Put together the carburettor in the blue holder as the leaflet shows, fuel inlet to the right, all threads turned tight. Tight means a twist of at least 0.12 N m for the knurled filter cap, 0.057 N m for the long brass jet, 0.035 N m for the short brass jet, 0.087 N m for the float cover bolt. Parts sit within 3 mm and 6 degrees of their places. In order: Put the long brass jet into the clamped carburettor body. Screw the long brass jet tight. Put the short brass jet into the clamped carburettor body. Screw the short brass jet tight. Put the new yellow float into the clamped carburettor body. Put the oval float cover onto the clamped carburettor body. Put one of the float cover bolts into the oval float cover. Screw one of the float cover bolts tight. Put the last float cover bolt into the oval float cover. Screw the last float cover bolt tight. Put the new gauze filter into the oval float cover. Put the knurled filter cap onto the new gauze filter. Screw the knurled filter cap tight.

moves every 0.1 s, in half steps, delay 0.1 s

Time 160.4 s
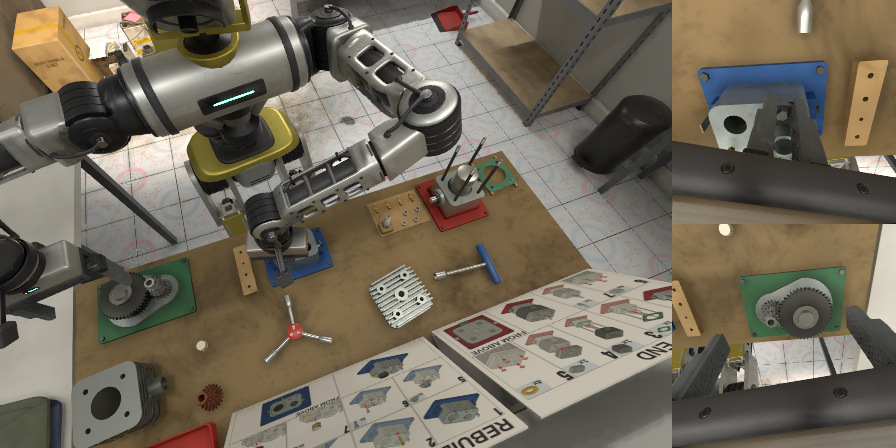C563 R398630284500600500412500453110e335598312 L472666311500600500401500483014e534587338

L507498504498388499500e501488503
L506500506498388499500e501486503
L503500506500388500500e501490503
L503500506500396500494
L503500504500436500500
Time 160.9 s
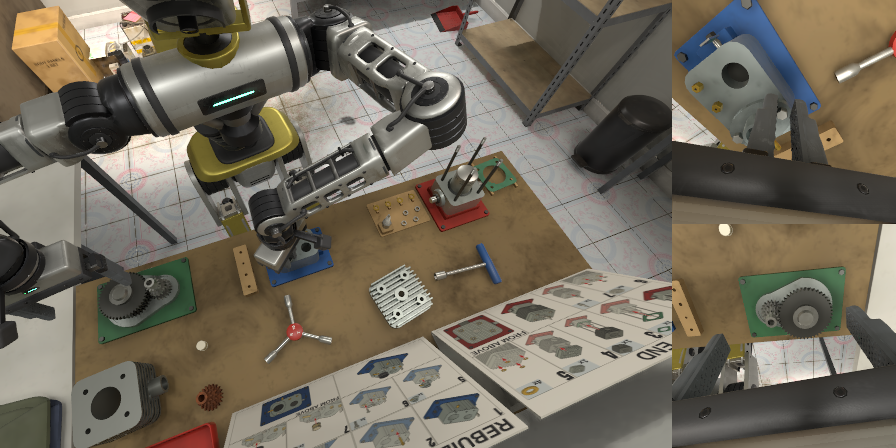C563 R398630284500600500412500453110e335598312 L474666313500600500473500404010e535584339

L502500501500476500496
L500500500
L500500500500508500497
L499500497500548500497
L497500494500590500497e499506497
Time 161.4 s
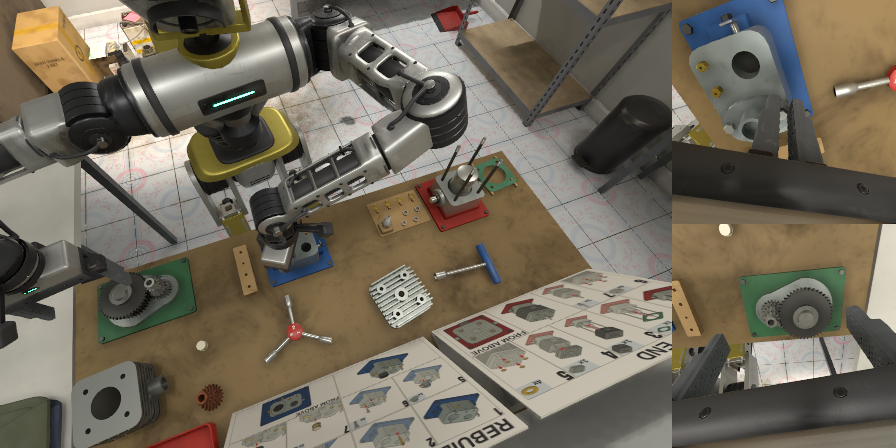C563 R398630284500600500411500453110e335598312 L474666313500600500469500405009e536584339

L497500494500608500497
L494500494500612500497e497508496
L493500496500612500497e493504496
L493500496500612500497e493504496
L492500498500612500497e497510496
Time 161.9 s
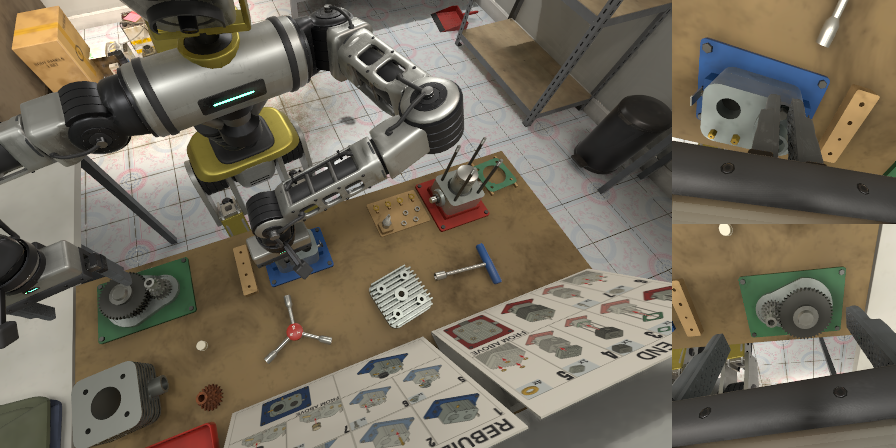C563 R398630284500600500412500453110e335598312 L472666312500600500405500468009e535586338

L493500501500612500500e497510496
L493500501500612500497
L494500503500604500497e496502498
L496500503500564500500
L499500502500524500505
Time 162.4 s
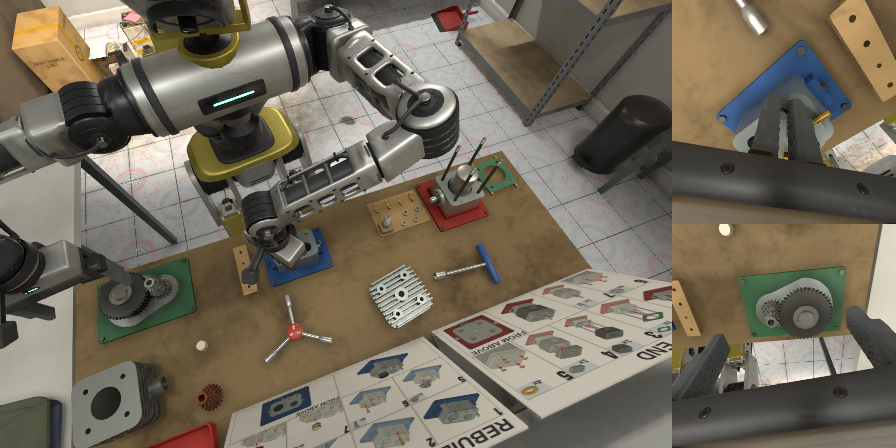C563 R398630284500600500412500453110e335598312 L471666312500600500421500561009e534588337

L500500500
hold
hold
L503500499500458500500
L505500498500418500500
L507500499500404500500e505496503
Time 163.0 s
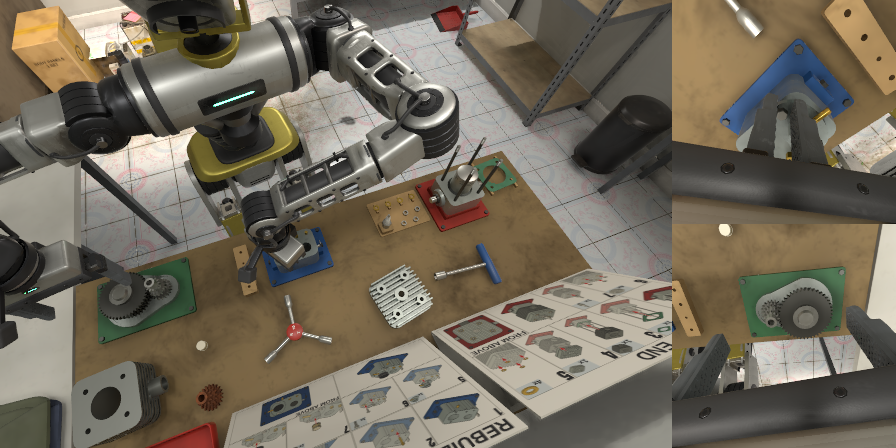C563 R398630284500600500411500453110e335598312 L471666312500600500416500555014e534588337

L506500501500402500500
L505500503500402500500e501490503
L504502502500410500486
L502500501500444500500
L502500501500480500500
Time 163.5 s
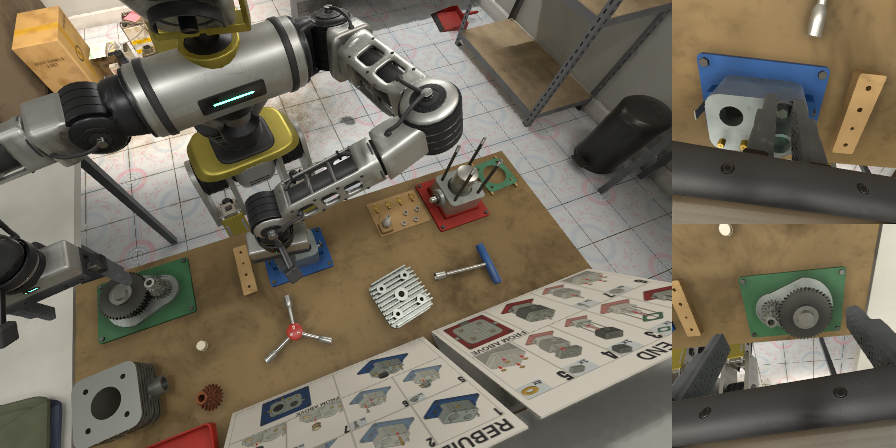C563 R398630284500600500412500453110e335598312 L472666312500600500405500469013e535586338

L500500500500496500500
L500500500500508500500
L497500501500548500500
L496500500500592500500e495500497
L495500502500614500500
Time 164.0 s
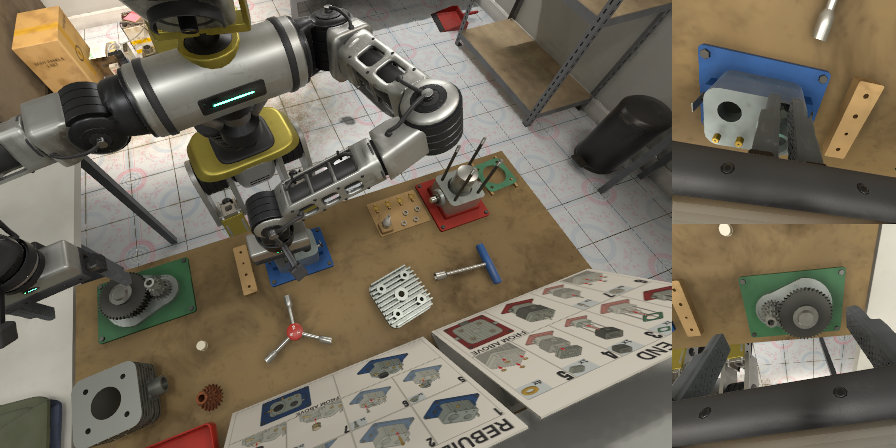C563 R398630284500600500411500453110e335598312 L472666312500600500403500475009e535587338

L495500502500610500500
L497500501500570500500
L498500499500526500510
L500500500500504500504
hold
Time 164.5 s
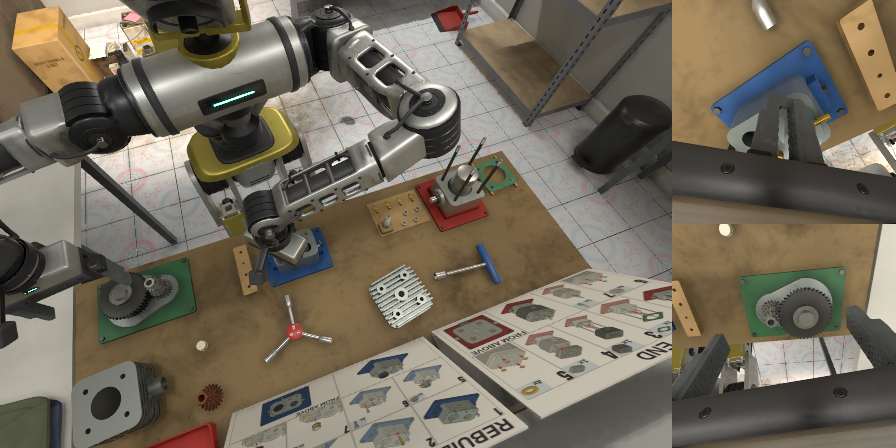C563 R398630284500600500411500453110e335598312 L471666312500600500411500545018e534588338

hold
hold
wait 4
R501502498501502498500
R504506497502504496500
R504508497502504496500
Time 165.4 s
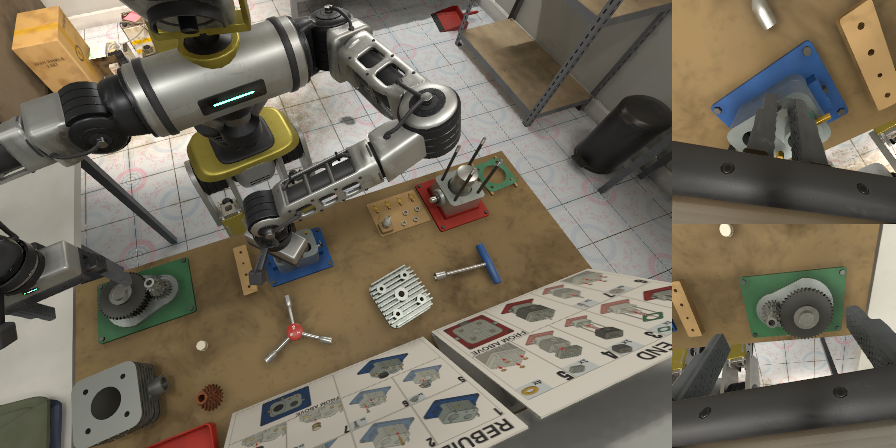C563 R398631284501600500411501454110e335598312 L471666312500600500411500545014e534588338

R506508497502504496500e500510500
R509510496503506495500e502516496
R510512494503508495500e506516494
R513514493504506493500e506518494
R517514493504506493500e507520490 L500500500
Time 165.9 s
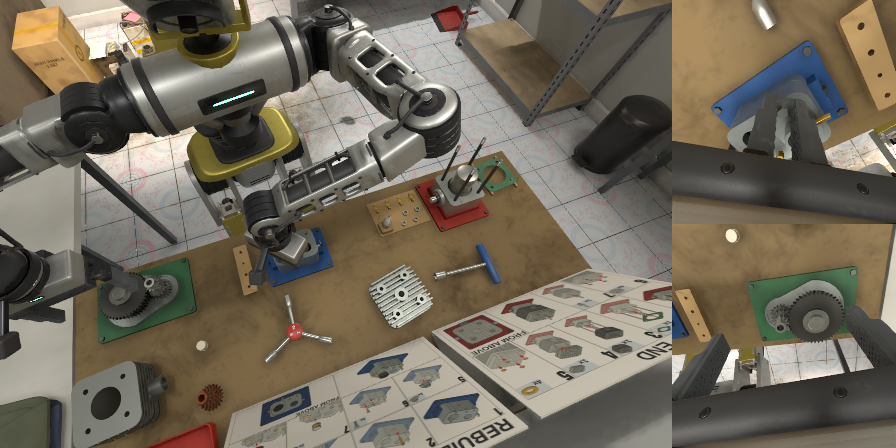C563 R401634282506600503409507460110e336602311 L471666312500600500411500545014e534588338

R520516493506506494500e509522487
R523516492506506494500e509518487
R527516492504506493500e512518486
R530516491504504493500e517514482
R532516492505504496500e519512478
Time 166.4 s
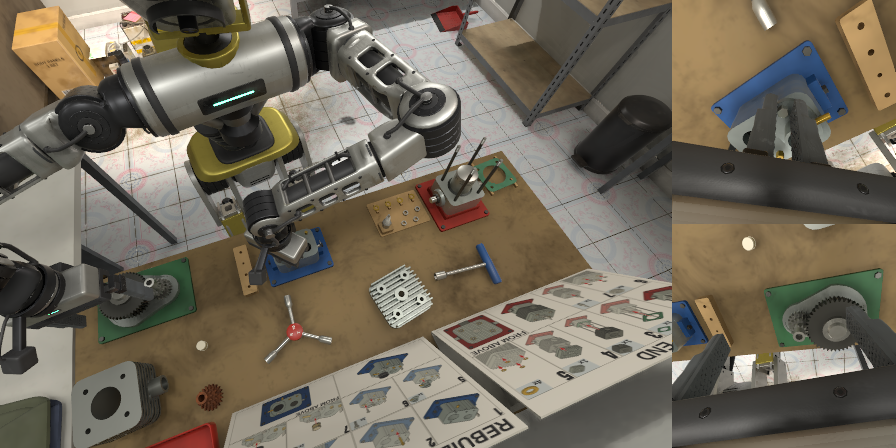C563 R407638280512599507407514465110e339606308 L471666312500600500411500545014e534588338

R533514493e517508477
R536514492502502496500e522506476
R536512492501500498500e523502474
R534512491e523494474
R532508490499500502500e523492474
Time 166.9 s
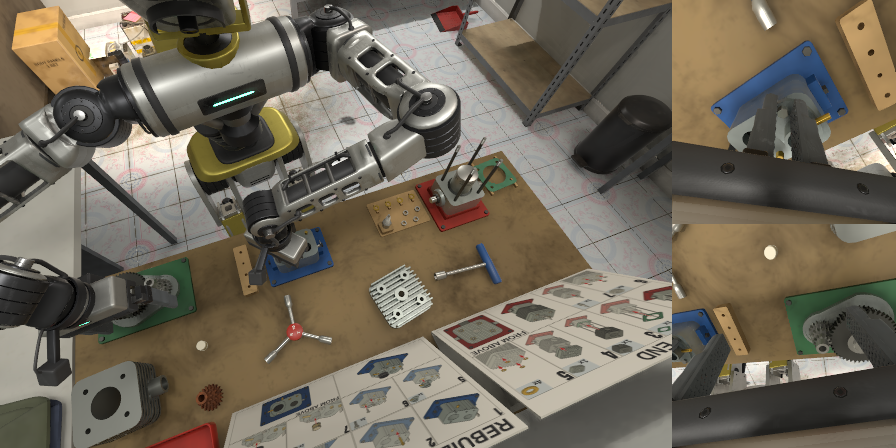C563 R417642278514599509407516466110e345608300 L471666312500600500411500545014e534588338

R530508491500500504500e523490474
R528506490497500505500e522486476
R524504488496500507500e525482475
R520504488496500507500e518480480
R516502488494500506500e518480483
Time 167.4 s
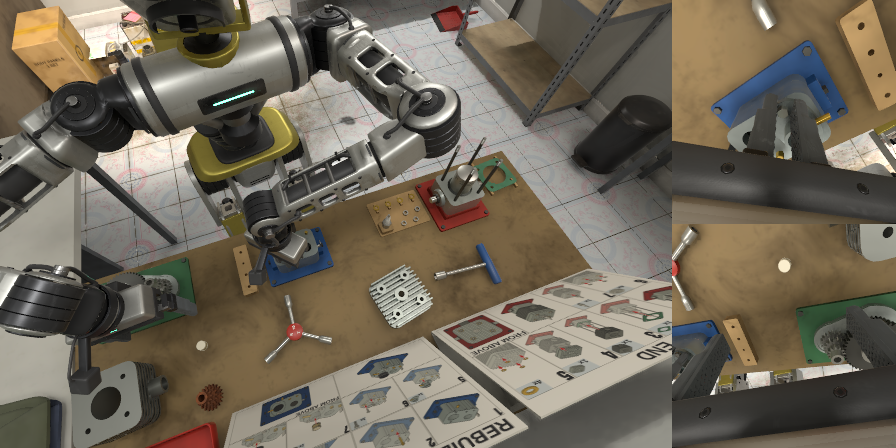C563 R423643275509599507407511466110e351605294 L471666312500600500411500545014e534588338

R513502489494500506500e517478484
R510500490494502506500e516478486
R507500490494502506500e513478489
R503500490494502506500e511484492
R502500492495500504500e508486493
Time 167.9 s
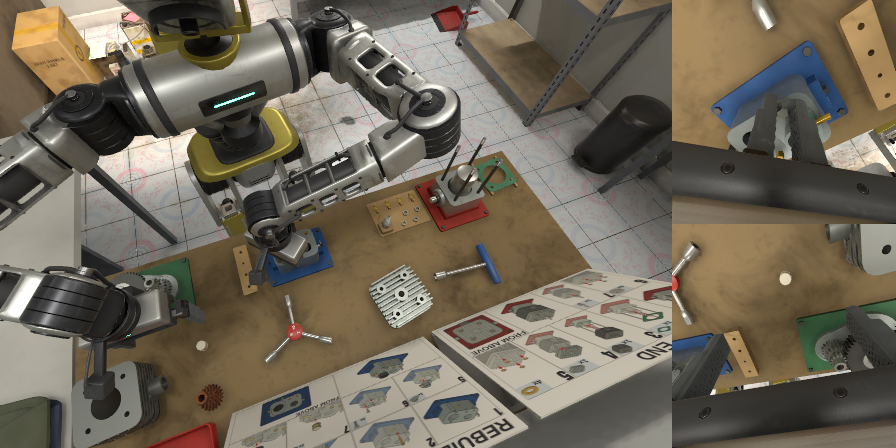C563 R426644272503600502406503467110e355600290 L471666312500600500411500545014e535588338

R501500494498500504500e508490493
R501500494498500504500e507494495
Re504498497
hold
hold
hold
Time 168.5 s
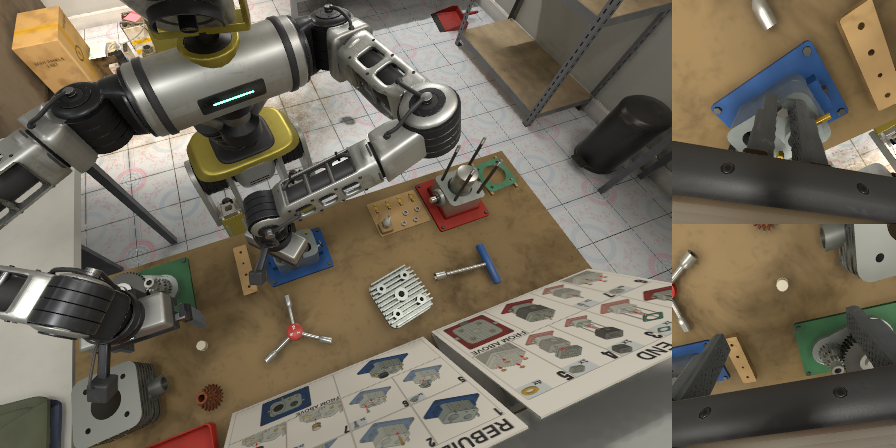C563 R427644271500600500406500467110e357597288 L471666312500600500411500545014e534588338

R500524500500502500460 L497476496
R503554499500502500460 L498450495500498500500
R504584497500500500460 L512430499500486500500e511454517
R505600496500500500461 L531422510500476500536
R504600497 L566438522500472500500
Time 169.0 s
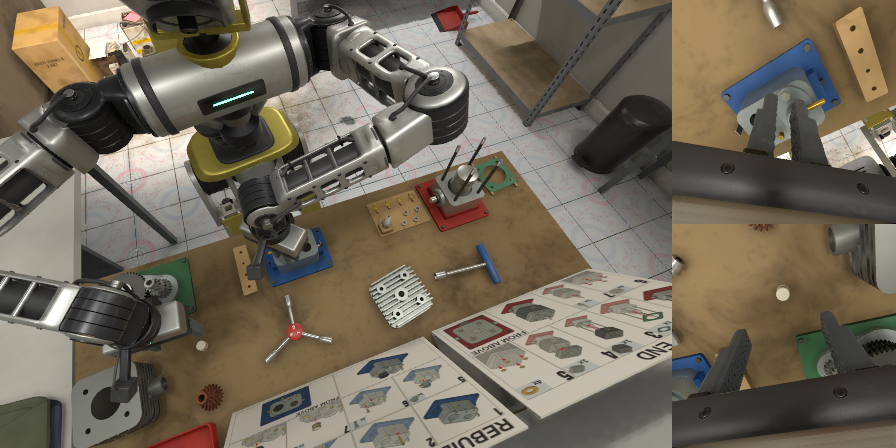C563 R427657270500600500405500468052e357601288 L473655312500600499408500539014e536582339

R504590497e505524498 L597464531502470501500
R503566499e505516498 L612478537502468501500
R502542501e503510499 L613480538501468498500
R500520500 L613480540501470498500
L613480538501470498500
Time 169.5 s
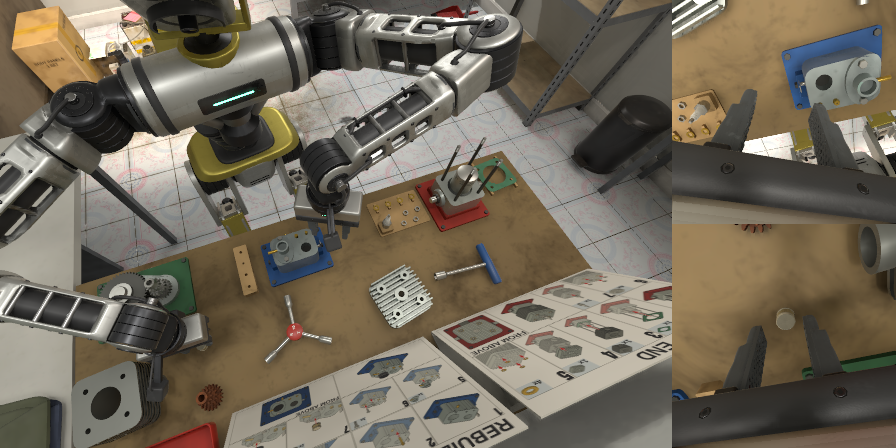C563 R428676270500600500405500468036e359607288 L499645321500600500401500511050e555576359

L613480538501470498500e552504610
R500500500 L609478538500470500500e538506607
L597480534502474501500e529512595
L583486527503478499500
L559490518501484498500
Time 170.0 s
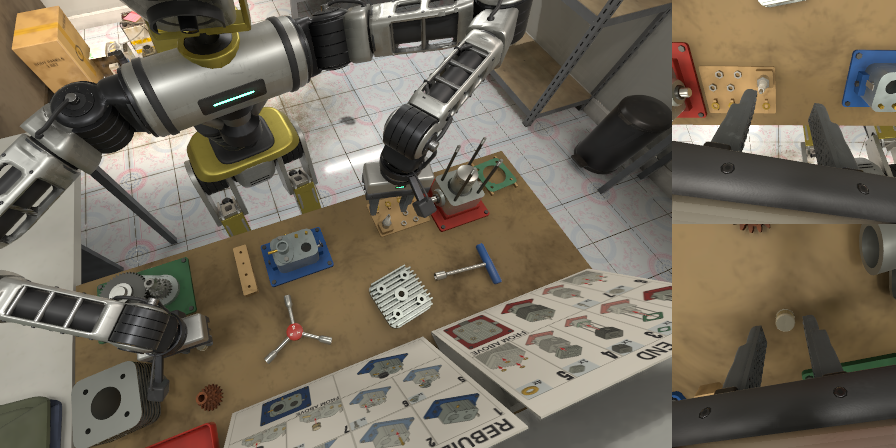C563 R428676270500600500405500468036e359607288 L528640331499600500401499485050e568578388

L536494513501490498500
L518496505
hold
hold
hold
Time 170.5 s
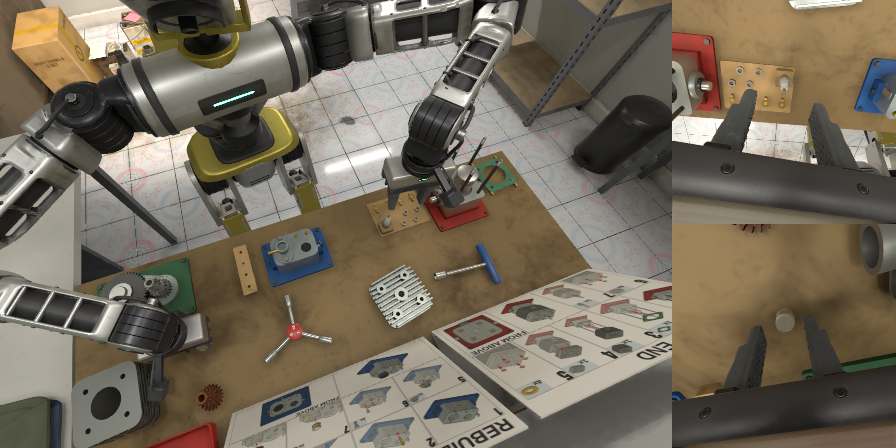C563 R428676270500600500405500468036e359607288 L535638333500600500402500479050e570580396

R500510500
R497518501
R497520501
R499516502
R500510500
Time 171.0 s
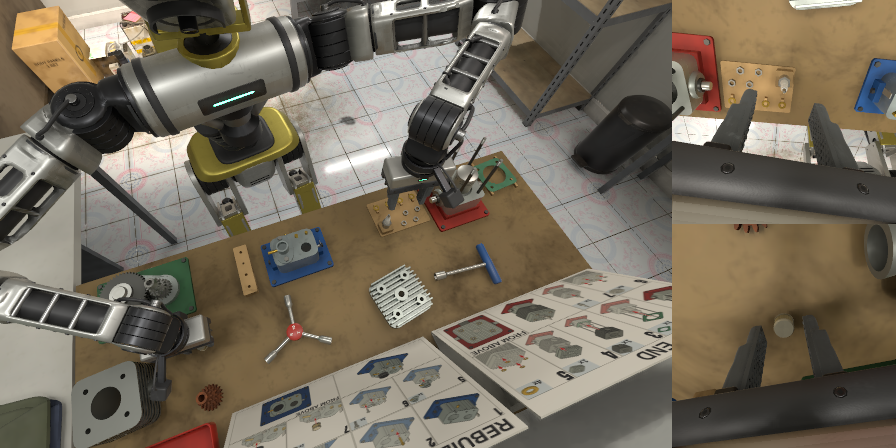C563 R427679270500600500405500468036e359608288 L535638333500600500402500479050e570580395

R500504500
hold
R500500500498500499497
R500500500498500499497
R500500500500500500497
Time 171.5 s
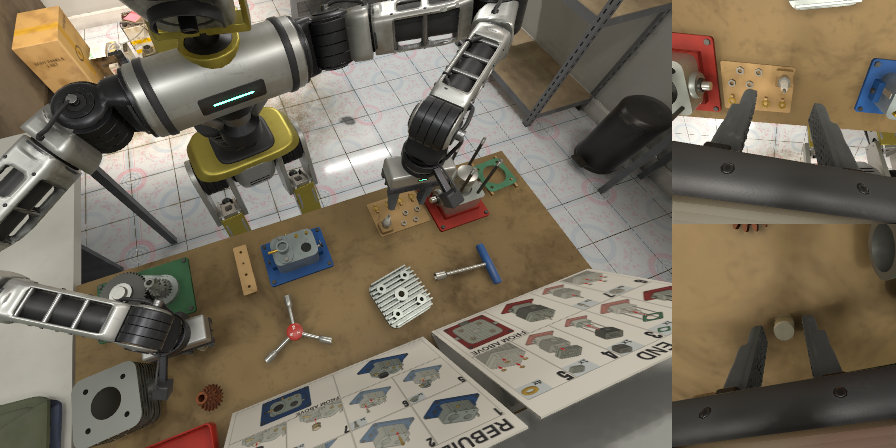C563 R427680270500600499405500468033e359609288 L535638333500600500402500479050e570580395

R500500500500500500497
R500500500500500500497
R500500500500500500497
R500500500500500500497
R500500500500500500497
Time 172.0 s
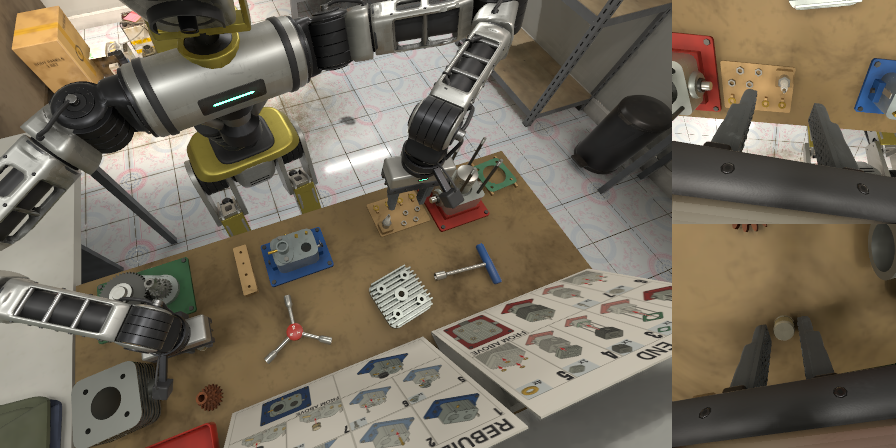C563 R427680270500600499405500468025e359609288 L535638333500600500402500479050e570580395

R500500500500500500497
R500500500500500500497
R500500500500500500497
R500500500500500500497
R500500500500500500497
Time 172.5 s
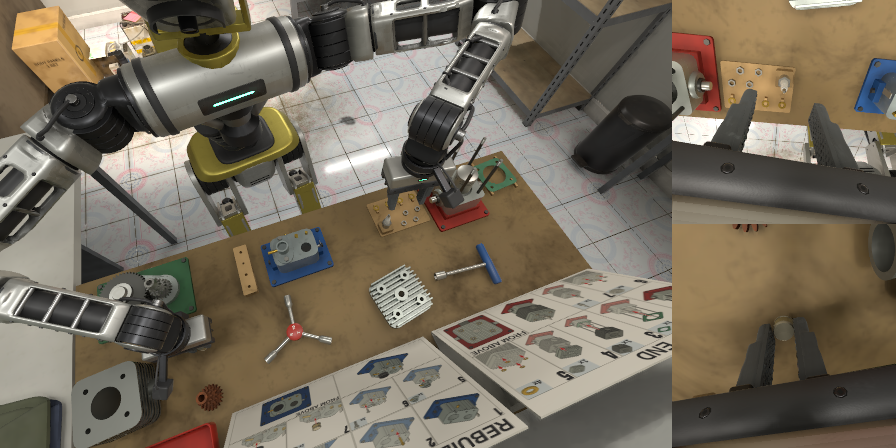C563 R427680270500600499405500468019e359609288 L535638333500600500402500479050e570580395

hold
R500500500500500500497
R500500500500500500497
R500500500500500500497
R500500500500500500497
R500500500500500500497
R500496500500500500497
R500474500500504500497
R500446500500510500497
R502418501500522500497
R509402509500534500497
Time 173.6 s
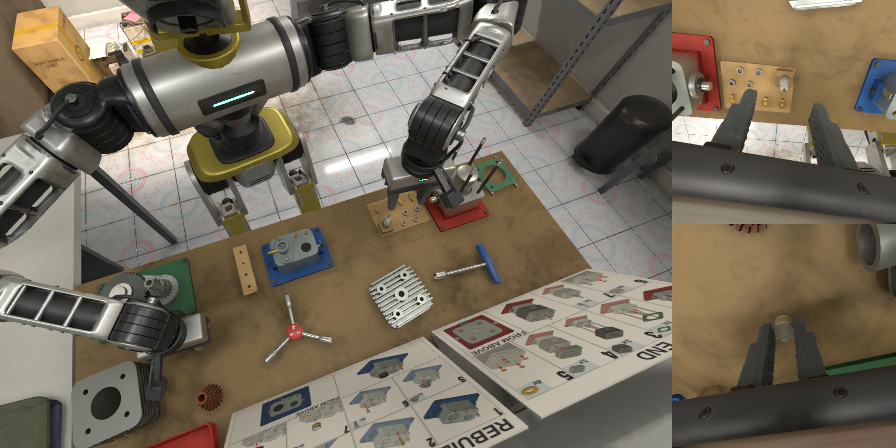C563 R427675270500600499404500471019e358607288 L535638333500600500402500479050e570580395

R530412537502542501500
R555436563502546501500e539478473
R572466582500546500500
R580486593500542500500
R581496595501540498500 L500500500
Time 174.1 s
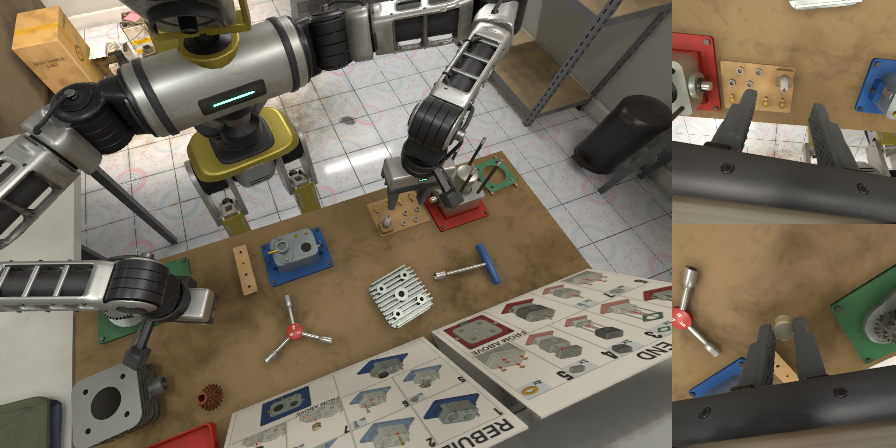C563 R440655285500600499401500513019e371602281 L535638333500600500402500479050e570580395

R581498595501540498500
R582498596501540498500
R581498594501540498500
R575498585503538499500
R562498574503532499500
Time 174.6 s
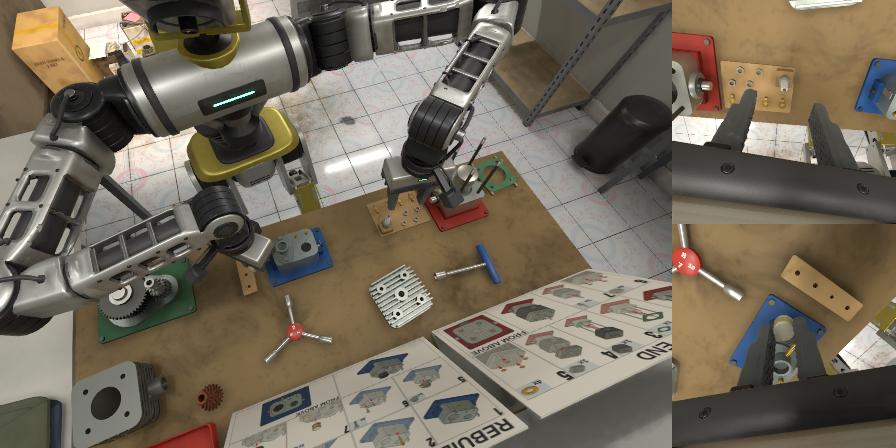C563 R460654308500600499410500544019e396604276 L535638333500600500402500479050e570580395

R540508549500522500500
R520520522500512500500
R508516506
R502506501501500498497
R499500502501500498497
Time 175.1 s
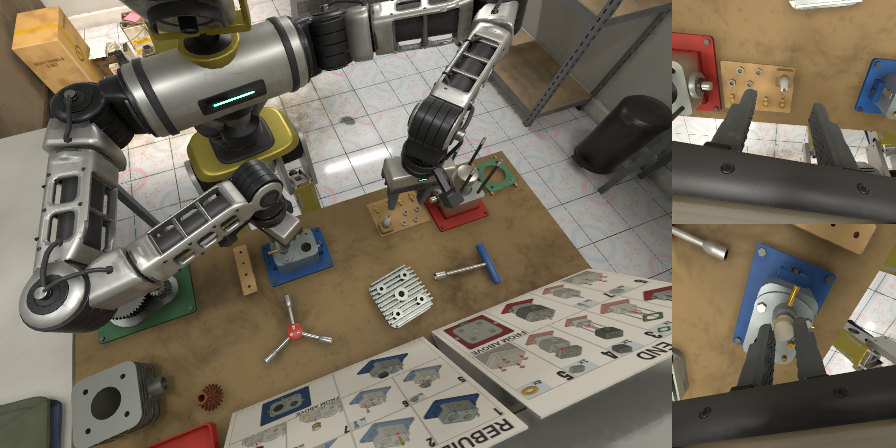C563 R470657319500600500419500559019e411606277 L535638333500600500402500479050e570580395

R500500500500500500497
R500500500500500500497
R500500500500500500497
R500500500500500500497
R500500500500500500497
R500500500500500500497
R500502500500500500497
R500508500500500500497e500496500
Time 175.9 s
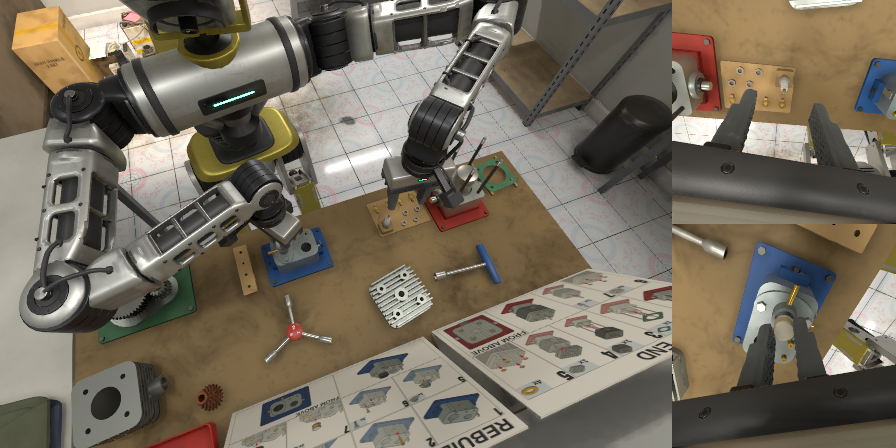C563 R470657320500600500419500559019e411606277 L535638333500600500402500479050e570580396

R499512502500500500497
R500514500500500500497
R500516500
R502514501500500500497
R502512501500500500497
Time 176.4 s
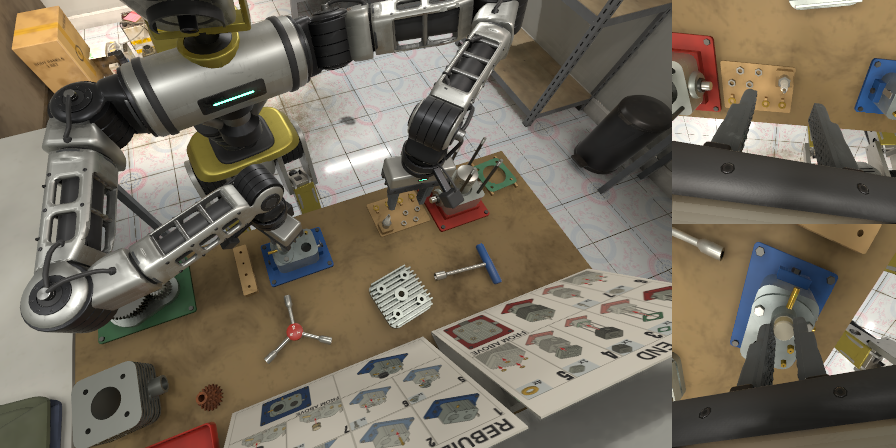C563 R469660320500600500419500559019e411607277 L535638333500600500402500479050e570580395

R500508500
R498502499498500499497
hold
R500502500
R500502500502500501510
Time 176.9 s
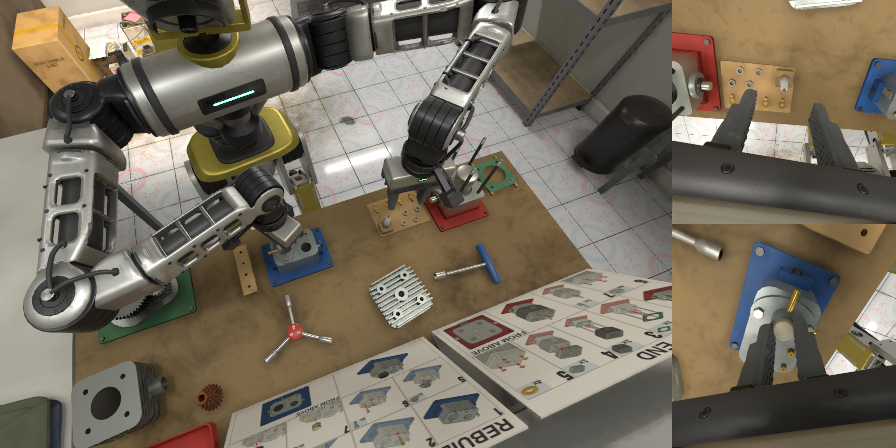C563 R470661320500600499419501559019e411608277 L535638333500600500402500479050e570580395

hold
R500500500500500500500
R500500500
R500496500
R500474500
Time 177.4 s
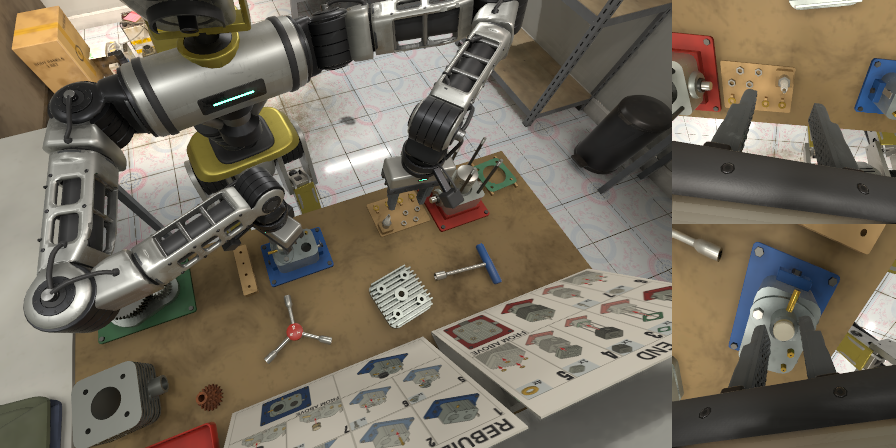C563 R470662320500600500419500559029e411608277 L535638333500600500402500479050e570580395

R498450495497498501521
R486440475495498502500
R471444448493498505500
R456466417493498505500
R446488398493498505500
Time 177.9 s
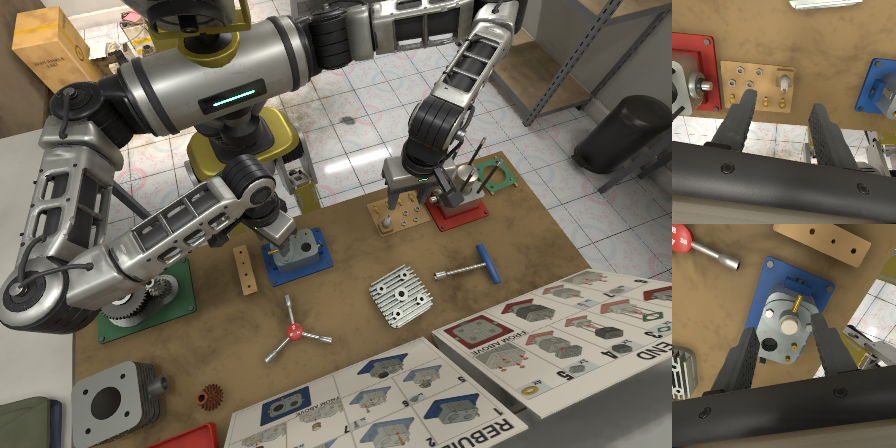C563 R466650314499600496419501558050e407601276 L535638333500600500402500479050e570580396

R440500391493498505500
R442500392493498505500
R442500392493498505500
R440500391490498506500
R440500393490498506500
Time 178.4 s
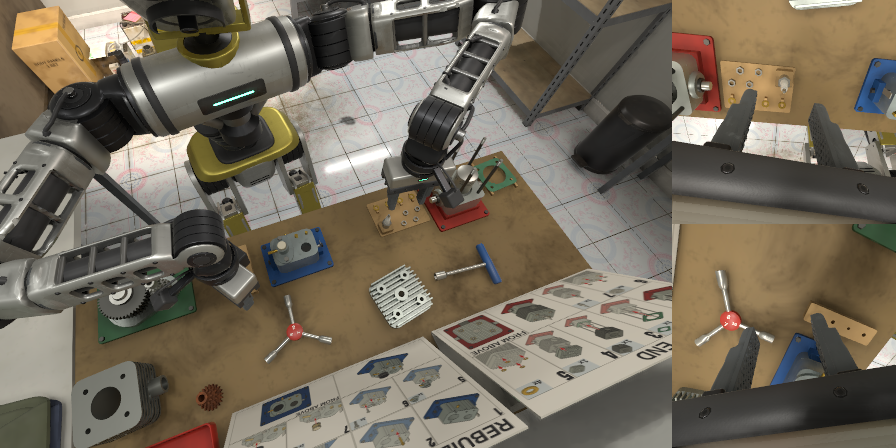C563 R451648285495599490417501556050e384599277 L535638333500600500402500479050e570580396

R442500392491496504500
R442500392491496504500
R442500392493498505500
R442498392493498505500
R442498392490498506500
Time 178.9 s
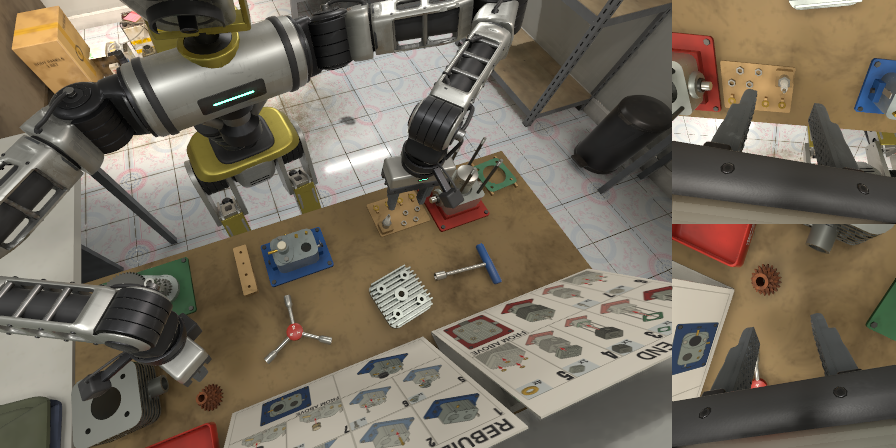C563 R435648256490598483416501554050e370598281 L535638333500600500402500479050e570580396

R442500392490498506500
R442500392491496504500e497492501
R442500392491496504500
R443498390491498504500
R445500391490498506500
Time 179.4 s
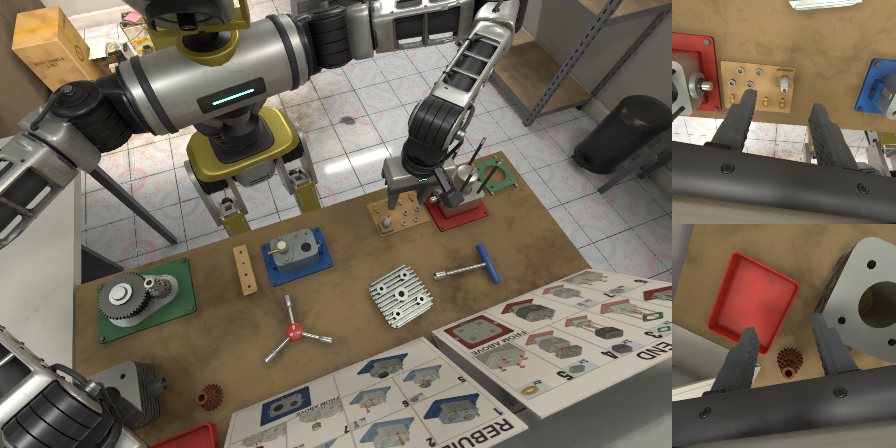C563 R419648227486596475415501552050e368597282 L535638333500600500402500479050e570580395

R447500392490498506500
R446508394490496506500
R450524398490496506500
R465560425490498506500
R482592457490498506500
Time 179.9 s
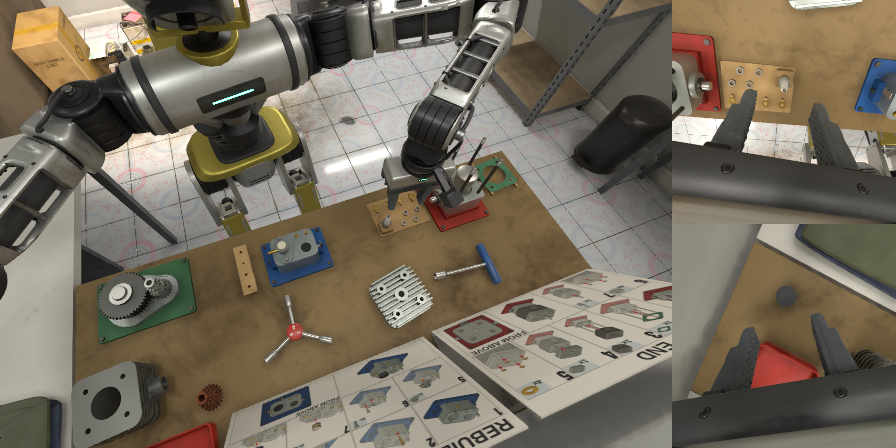C563 R403650198482593468413500550050e378599279 L535638333500600500402500479050e570580395

R493598480491496504500
R501586494492496502500
R505564498495498502500
R504542500497500501500
R504520500
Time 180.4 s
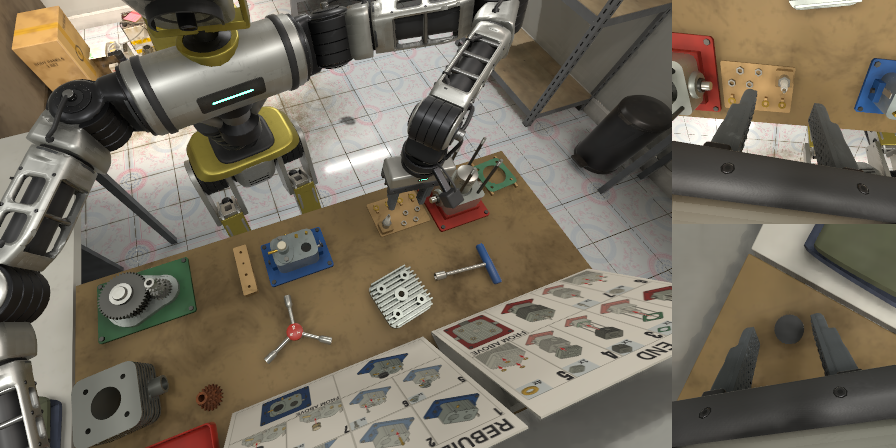C563 R400673192479590462412500548050e384609278 L535638333500600500402500479050e570580395

R502508501
hold
hold
R498514504
R496526507
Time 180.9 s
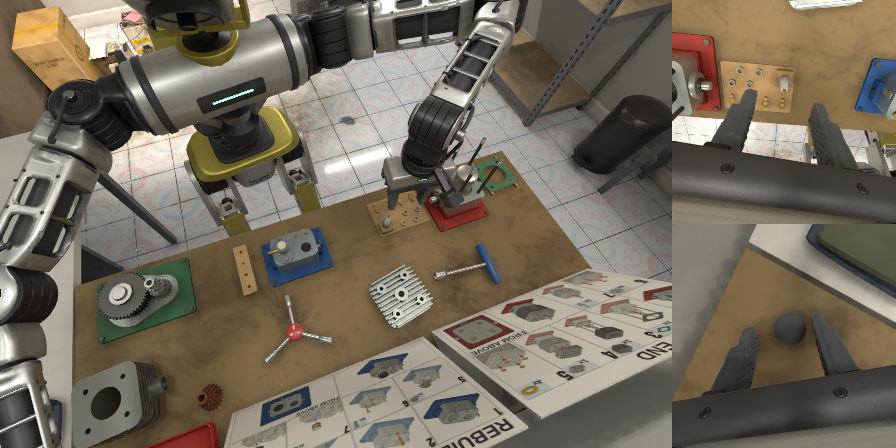C563 R400675192479590461413500548050e385610278 L535638333500600500402500479050e570580395

R495532504
R497528501
R502516501
hold
R500500500
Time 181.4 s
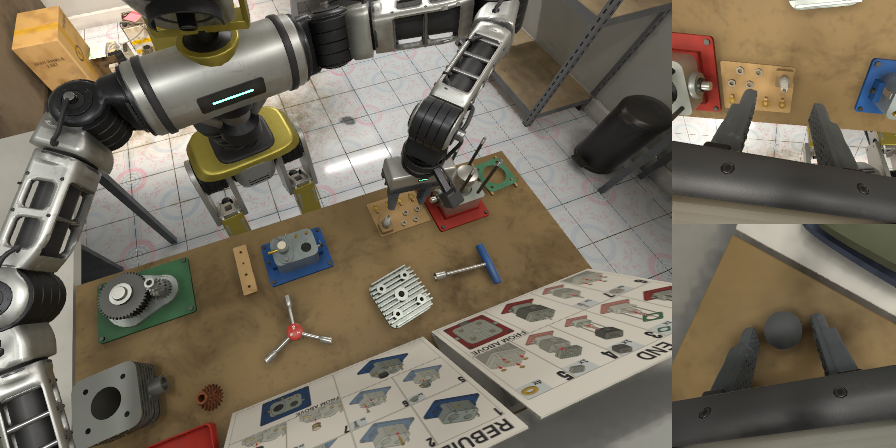C563 R400682193479590461413500548050e386613279 L535638333500600500402500479050e570580395

R498500499500500500460
R500500500500500500460
R500500500500500500460
R500500500500500500490
R500500500500500500490
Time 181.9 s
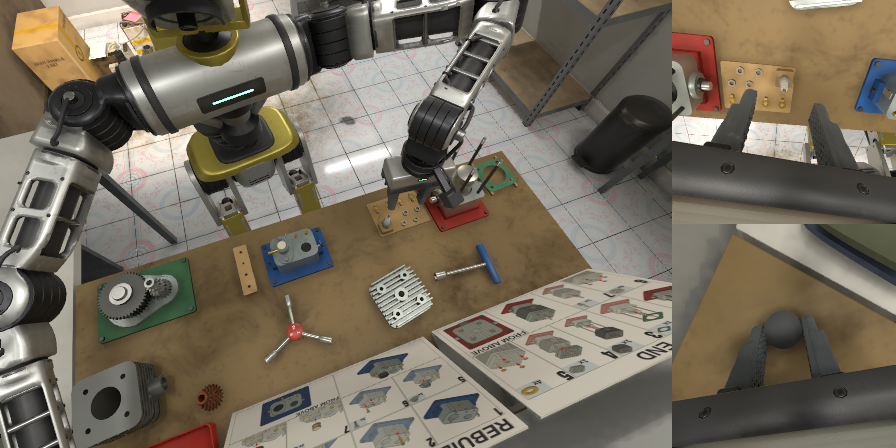C563 R400682193479590461412500548033e386613279 L535638333500600500402500479050e570580395

R500500500500500500490
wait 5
R500476500
R500448500500496500500
R500418500502492501500
R503400504503490499500
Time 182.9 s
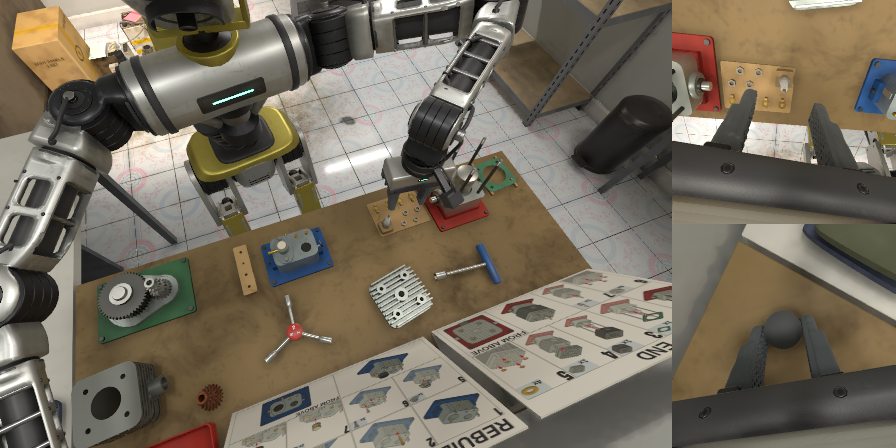C563 R400676193479590461412500547033e383610279 L535638333500600500402500479050e570580395

R513394518503488499500
R524402540503484499500
R539434571503484499500
R550468593503486499500
R558492604502486501500
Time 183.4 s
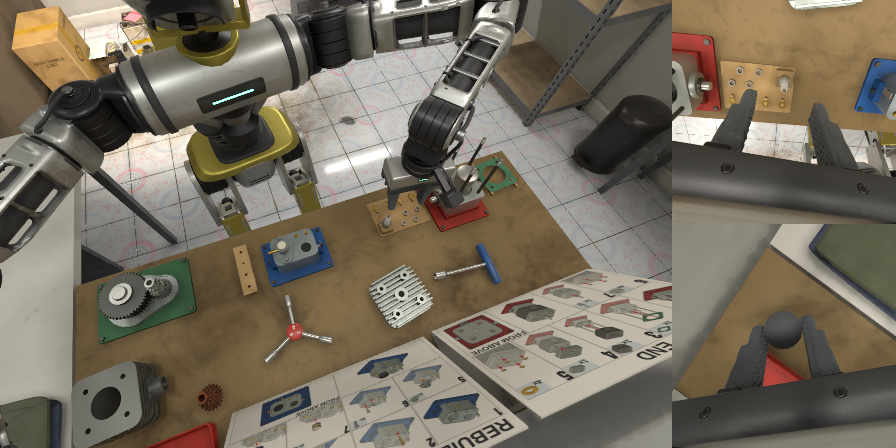C563 R405652201485590460407500536033e370599281 L535638333500600500402500479050e570580395

R559500606503486499500
R560504609503488499500
R560504609503488499500
R560504609503488499500
R560504607503486499500e505494496
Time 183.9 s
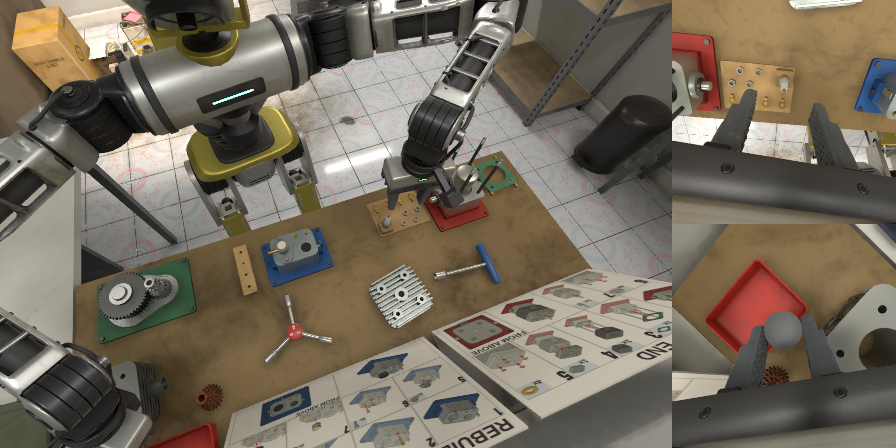C563 R421650230490591459403500524033e362599286 L535638333500600500402500479050e570580395

R560504607500486500500
R560502609500488500500
R560502609503488499500
R560502607503486499500
R560502607500486500500
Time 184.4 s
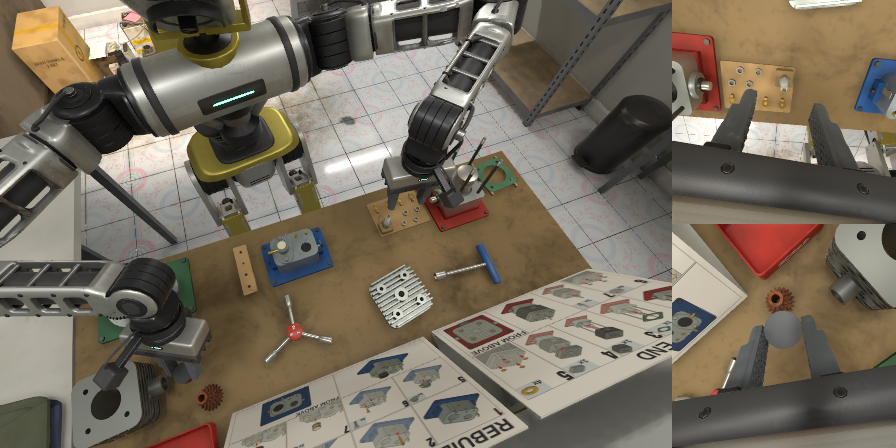C563 R436650259495591458401500512033e367598283 L535638333500600500402500479050e570580395

R560502607500488500500
R560502607500488500500
R560502607500486500500e605488477
R560502607500486500500e619452485
R559500606500486500500e632436500
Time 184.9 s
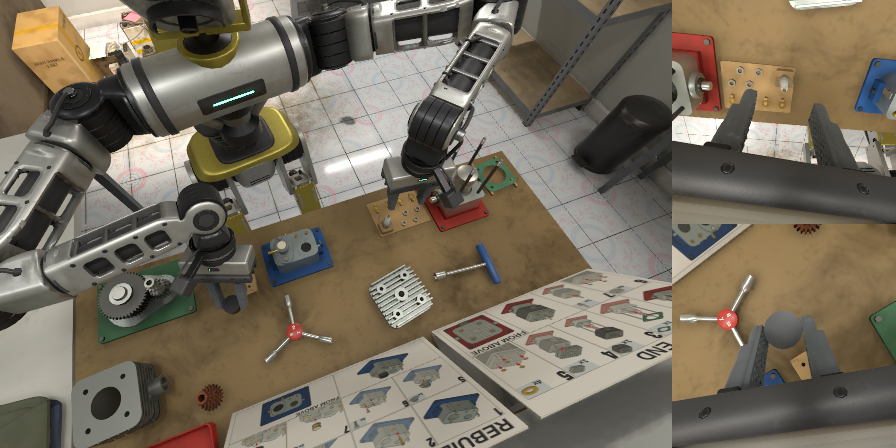C563 R452651288501590457400500499033e389599276 L535638333500600500402500479050e570580395

R558500608500488500500e639442516
R555502604500488500500e634454529
R547510586500488500500e612478533
R536526565500490500500e584506529
R520534535501494498500e546520516
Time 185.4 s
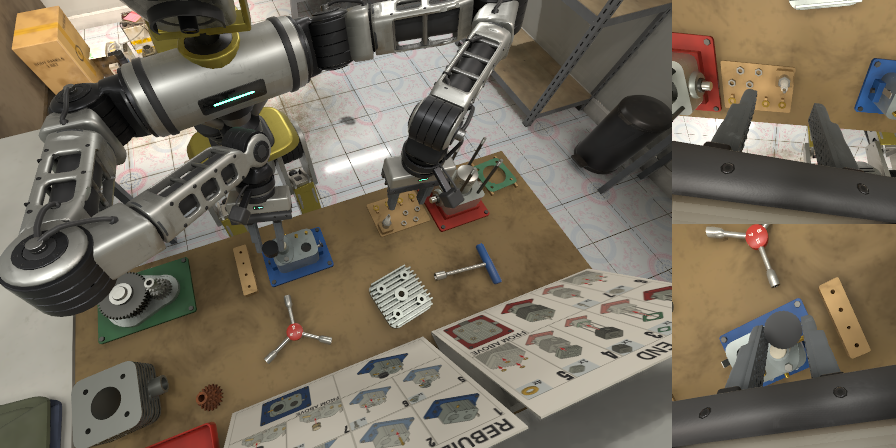C563 R467651315505590456401500487033e425586281 L535638333500600500402500479050e570580395

R507532513
R500520500502498501500
hold
R500500500500500500500
hold
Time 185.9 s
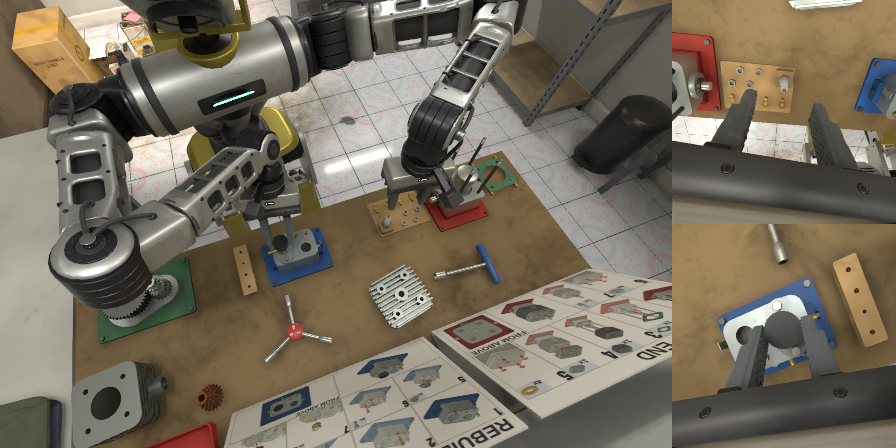C563 R470658320507590457401500484033e431589283 L535638333500600500402500479050e570580395

R500500500
hold
R500506500
R500510500
R500512500
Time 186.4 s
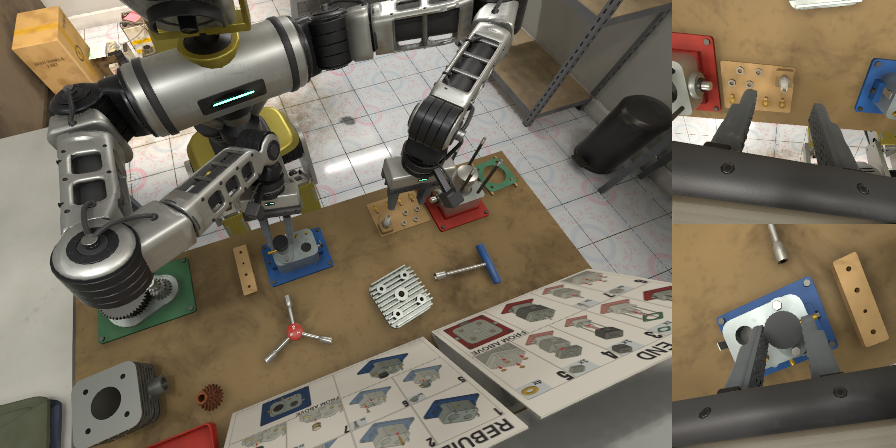C563 R470659320507590457401500484033e431590283 L535638333500600500402500479050e570580395

R500510500
R500510500
R500510500
hold
hold
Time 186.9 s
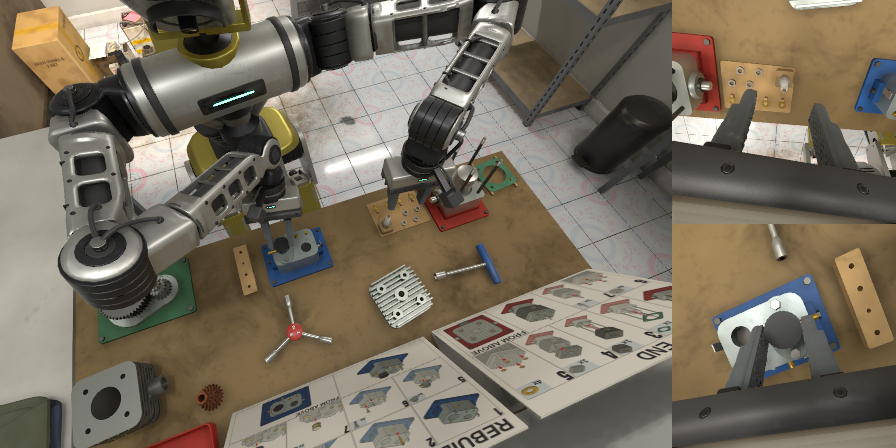C563 R470661320507590457401500484033e432592283 L535638333500600500402500479050e570580395

R500500500500500500511
hold
hold
hold
R500500500503494504500
